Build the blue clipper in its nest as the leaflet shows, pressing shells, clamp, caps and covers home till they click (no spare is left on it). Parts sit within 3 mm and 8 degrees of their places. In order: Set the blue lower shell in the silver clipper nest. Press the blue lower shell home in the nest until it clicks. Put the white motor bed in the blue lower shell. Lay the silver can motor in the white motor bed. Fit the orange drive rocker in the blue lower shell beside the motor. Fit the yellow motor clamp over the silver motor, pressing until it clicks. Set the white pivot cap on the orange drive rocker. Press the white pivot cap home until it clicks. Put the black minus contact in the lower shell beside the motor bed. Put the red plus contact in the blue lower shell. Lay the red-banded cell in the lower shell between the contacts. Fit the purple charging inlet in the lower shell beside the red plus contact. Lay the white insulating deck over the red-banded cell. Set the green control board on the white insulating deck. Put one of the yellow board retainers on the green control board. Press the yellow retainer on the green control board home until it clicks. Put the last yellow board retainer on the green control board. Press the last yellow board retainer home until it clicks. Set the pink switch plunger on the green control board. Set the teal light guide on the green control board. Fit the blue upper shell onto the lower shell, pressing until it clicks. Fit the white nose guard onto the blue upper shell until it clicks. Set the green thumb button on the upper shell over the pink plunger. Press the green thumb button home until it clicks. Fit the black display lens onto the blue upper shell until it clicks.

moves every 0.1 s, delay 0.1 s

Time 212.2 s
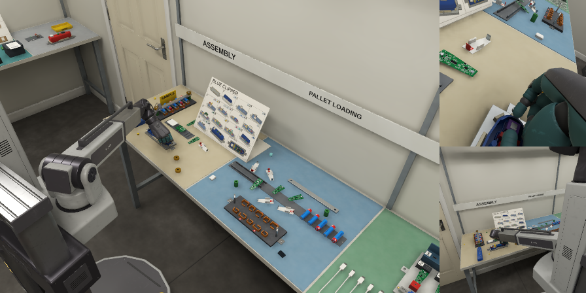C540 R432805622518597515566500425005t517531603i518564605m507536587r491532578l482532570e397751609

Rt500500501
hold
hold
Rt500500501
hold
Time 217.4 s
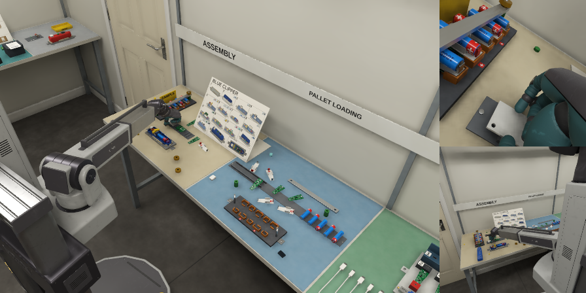C540 R433809668489598513574499567015t517524604i517572605m507536586r491531578l482532570e413755618

Rt500503499i500497499m500498496r500499496l502499496
Rm500498496r500499496l502499496
Rm500498496r500499496
Rm500499496r500499496l501500497
R501499499r500499496
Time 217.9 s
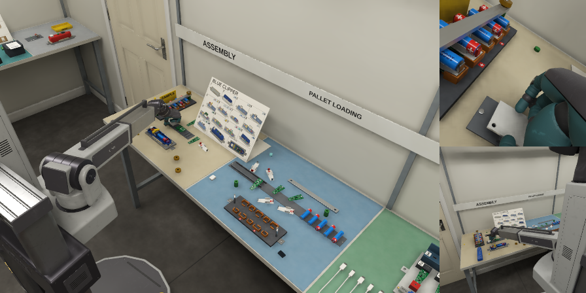C540 R433810668489598513574499567013t517524604i517572605m507533581r492530573l483531565e413755618

R502492499m500500497r500499496l500500498
R501485499
R499479492500498500500
R496477483500496500500m500500498r500501498
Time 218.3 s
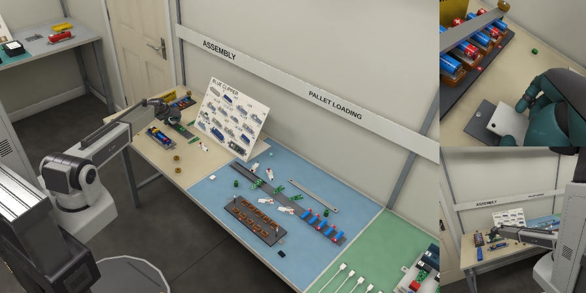C540 R433805668489598513574500567013t517524604i517572605m507533577r492529570l483531562e413750616

R491476469501496500500
R487480456501497500500
R484488446501501500500
R484497445501505500500
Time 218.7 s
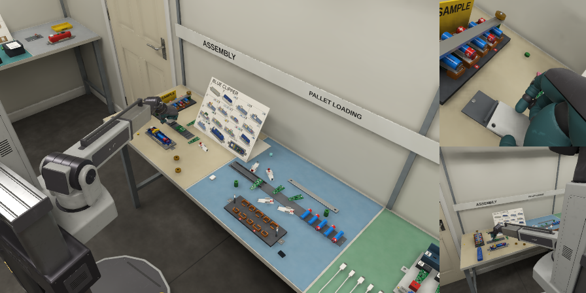C540 R429796653488598514571498571013t517524604i517572605m507533576r492529569l483531561e408743598

R485503449501505500500
R488506458501502500500
R493508472
R497509485500499500500
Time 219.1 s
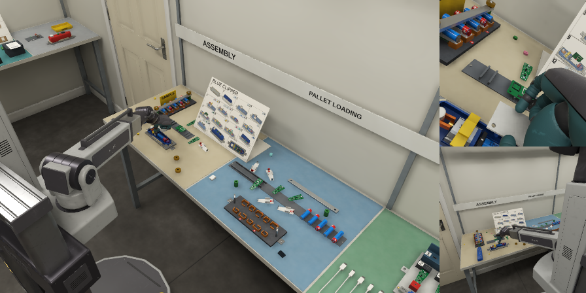C540 R423797633490598517574496567013t517524604i517572605m507533575r492529569l483531561e402745580

R500507494
hold
hold
hold
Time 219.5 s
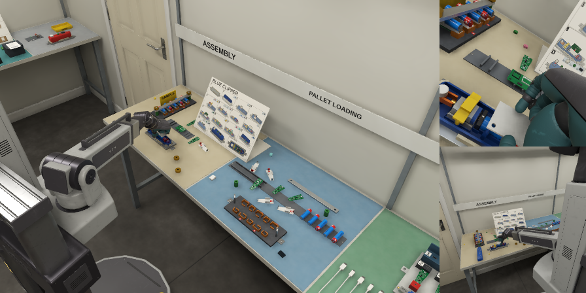C540 R422800631490598517574496568013t517524604i517572605m507533575r492529569l483531561e402746578

R501501500501500500500
R501503500503500501500
R501505500504501501500
R501504500
R500504500
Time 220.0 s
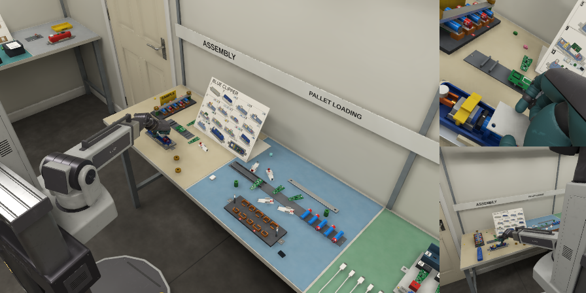C540 R422801631489597521574494567013t517524604i517572605m507533575r492529569l483531561e402748577

R501503500
R501502500
R501501500
hold
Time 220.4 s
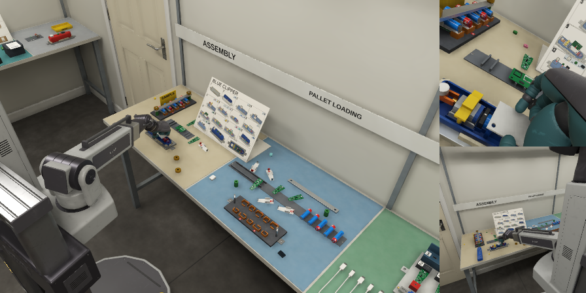C540 R422802631489597521574494567013t517524604i517572605m507533575r492529569l483531561e402749577

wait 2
R501502500
R501505500
R501506500
hold
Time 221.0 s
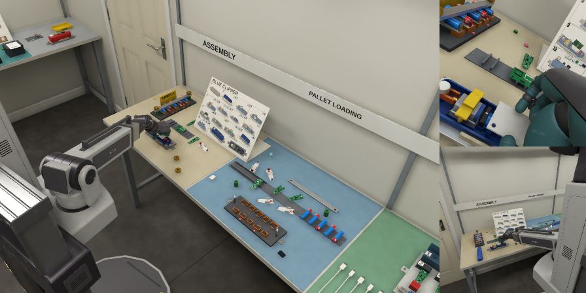C540 R422803631489597521574494567013t517524604i517572605m507533575r492529569l483531561e402750577

hold
Rt499503499r500500498
Rt499501500i500498500r500500499
Rt501500500i500501500r500500501
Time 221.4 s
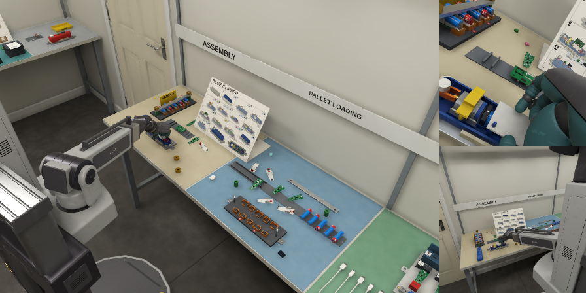C540 R422804631489597521574494567013t517524604i517572605m507533575r492529569l483531561e402750577

Rt501499500r500500501
Rt500499500r499500500
Rt499496501i499503500m500501504r500500502l500500502
Rt499494502i499506500m500502507r500501503
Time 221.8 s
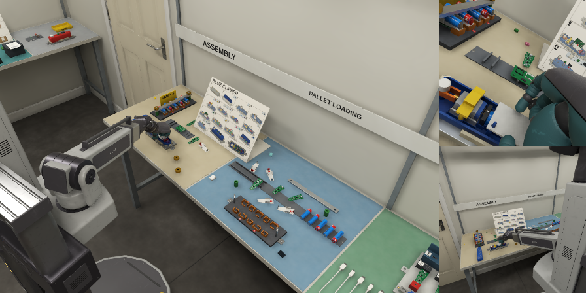C540 R422804631489597521574494567014t517523604i517573605m507533576r492529570l483531562e402750577

Rm500503508r500501503l500500502
Rm500502507r499501503l500501502
Rm500502505r499501505l500502507
hold
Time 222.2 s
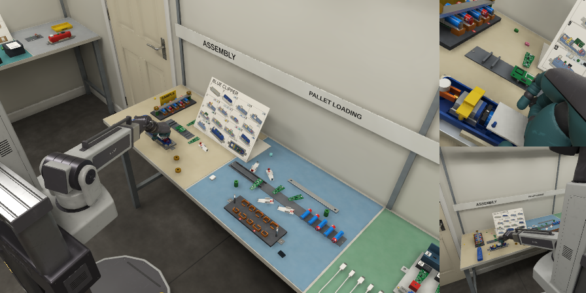C540 R422804631489597521574494567024t517518606i516578605m507535585r492530573l482531564e402750577

Rl500501502
Rr500500501l500501502
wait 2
R502492500
R503483501l500500501
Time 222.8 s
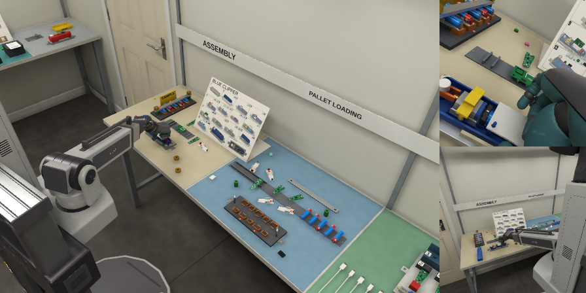C540 R422804631489597521574494567024t517518606i516578605m507536586r491531578l482533570e402749577

R509479506499504501500
R518481513498507501500
R533487524497506500500
R544496532496502500500
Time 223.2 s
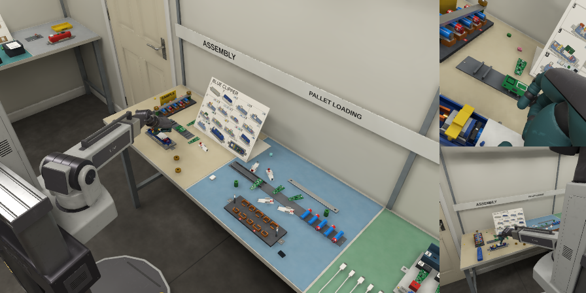C540 R427796635489598519578496562024t517518606i516578605m507536586r491531578l482532570e407743584

R548504534497497500500
R545510529497494500500
R534512521498495500500
R521511513499497500500
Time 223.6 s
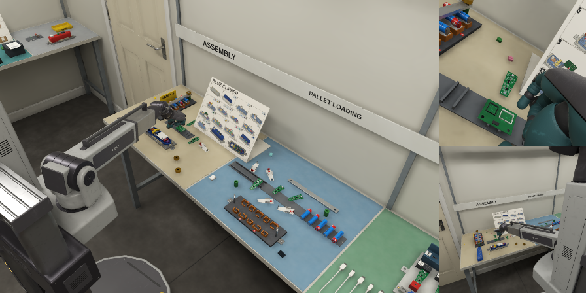C540 R444797647489598514576499565024t517518606i516578605m507536586r491531578l482532570e421744597

R510507505
hold
hold
hold
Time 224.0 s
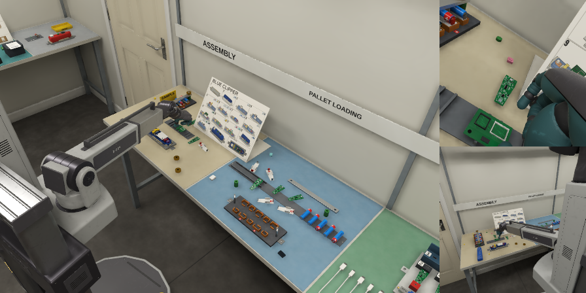C540 R449800651488598513574500567024t517518606i516578605m507536586r491531578l482532570e426746601

hold
hold
R499505502
R497511505
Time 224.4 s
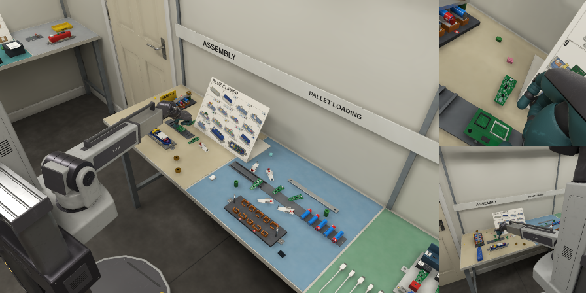C540 R449801651488598513574500567024t517518606i516578605m507536586r491531578l482532570e426747601

R494515508
R493516509
R496516506
R499513502t500501499i500499500
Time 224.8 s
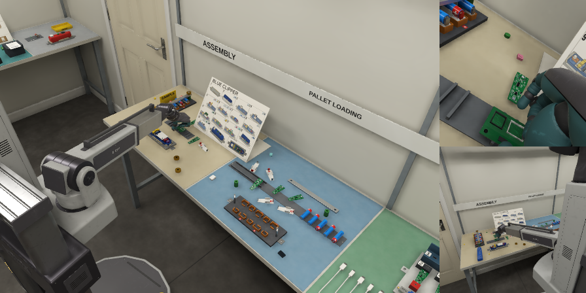C540 R446808654488598513574500567024t517518606i516578605m507536586r491531578l482532570e424753604

R500507500t500502500i500498500r500500499
Rt500504500i501497500m500498496r500499496l501499497
Rt500502499i500498500m499500500r500500499l500500501
Rl500500501
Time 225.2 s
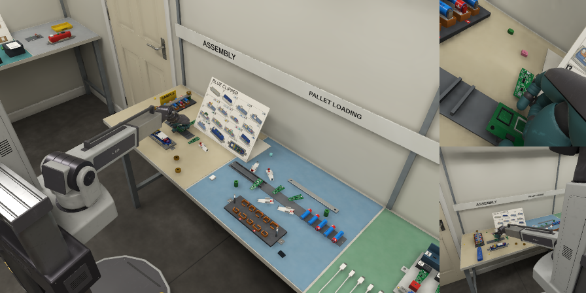C540 R446810654488598513574500567020t517521605i517576605m506536585r491531577l482532569e424754604

Rt500503499i500497499m500500498r500500498l501500499
Rt500501499i500497500m500501501r500500501l500500501
Rt501504499i501496501
Ri500496501
Rt501504499i501496500
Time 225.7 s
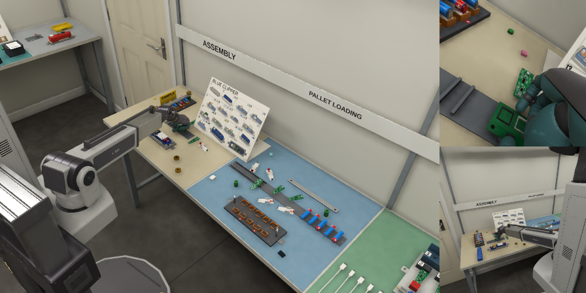C540 R446810654488598513574500567016t517524604i517573605m506536586r491531578l482532570e424754604

Rt500499500i501495500
Rt499500500i500498499r500500499
Rt499502499i500496498m500498497r500499497l501500498
Rt500504499i500498499m500498496r500499496l502499496
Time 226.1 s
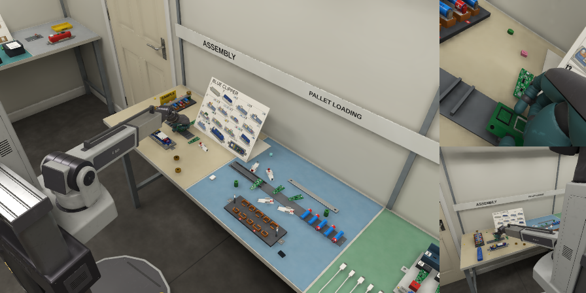C540 R446809654488598513574500567015t517523605i517571605m506536586r491531578l482532570e424754604

Rt500504499i500496499m500498496r500499496
Rm500498496r500499496l501499496
Rm501498496r500499496l501500497
Rm501499496r500499496l501500497
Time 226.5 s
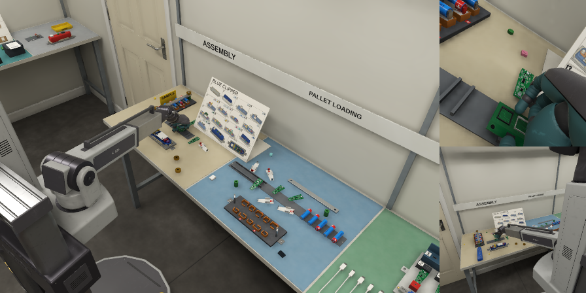C540 R446809654488598513574500567014t517524605i517571605m506533580r492530573l483531564e424754604

Rm500499496r500499496l501500498
R501499500
R501492500
R500483498500499500500m500500498r500500497l500501499
